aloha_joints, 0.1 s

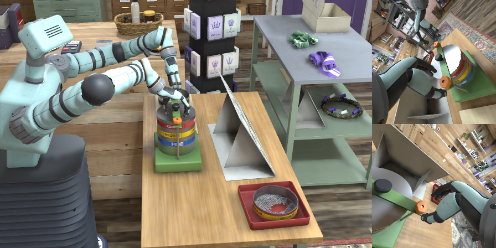R joints 132 54 -101 106 102 -84 122, 552 -76 1038, 9 5 -99, 97 -23 7, 49, tips 12 8 104, 18 70 105, 3 71 105. L joints 82 58 -37 91 127 -92 4, 553 136 1039, 8 -5 -100, -30 95 -8, 49, tips 12 -9 105, 18 -70 105, 4 -71 106. Torso joints 168. Base. Camera 487 -1530 1847, 6 86 -51, 100 -7 -1
[1.431, 1.011, -0.647, 1.594, 2.216, -1.613, 0.073, 0.60, 0.012, -0.009, 0.105, 0.018, -0.070, 0.105, 0.004, -0.071, 0.106, 2.301, 0.938, -1.763, 1.844, 1.780, -1.467, 2.125, 0.61, 0.012, 0.008, 0.104, 0.018, 0.070, 0.105, 0.003, 0.071, 0.105, 0.168, 0.000, 0.000, 0.000]

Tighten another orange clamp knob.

[1.325, 1.066, -0.532, 1.692, 2.156, -1.495, -0.011, 0.62, 0.013, -0.008, 0.105, 0.018, -0.071, 0.105, 0.004, -0.071, 0.106, 2.297, 1.039, -1.754, 1.971, 1.618, -1.413, 2.234, 0.63, 0.012, 0.007, 0.104, 0.018, 0.070, 0.105, 0.003, 0.071, 0.105, 0.168, 0.000, 0.000, 0.000]
